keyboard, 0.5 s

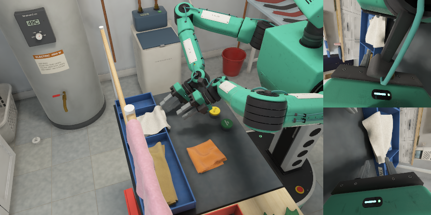R -20 871 859, -77 58 -26, -55 -82 -18, 47. L 52 827 763, -80 57 -16, 55 82 17, 37. Base. Camera 923, -3 71 70, 100 5 0

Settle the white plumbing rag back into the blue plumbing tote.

R> a12 f4 s3
